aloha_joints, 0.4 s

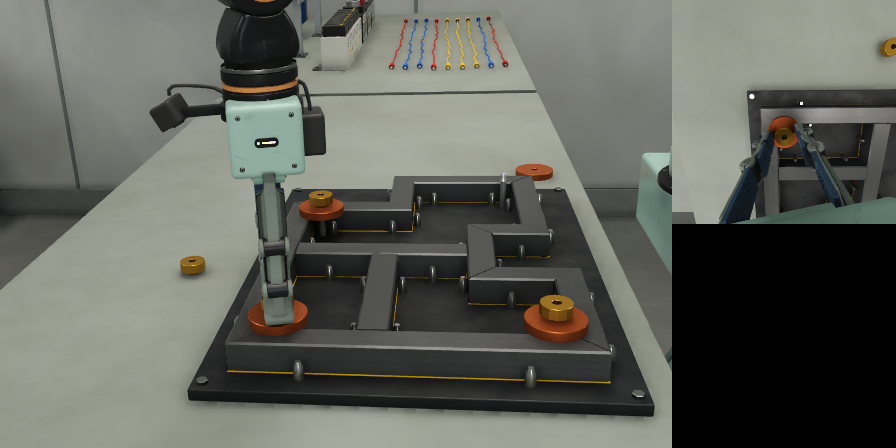R joints -1 28 22 108 -14 46 -165, 471 147 926, 0 0 -100, 26 -97 0, 38. Torso joints 349. Base. Camera 318 793 1251, 13 -92 -37, -99 -13 -5
[-0.015, 0.494, 0.379, 1.890, -0.246, 0.801, -2.875, 0.28, 0.349, 0.000, 0.000, 0.000]

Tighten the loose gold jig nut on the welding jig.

[-0.008, 0.496, 0.386, 1.891, -0.251, 0.800, -2.905, 0.01, 0.349, 0.000, 0.000, 0.000]
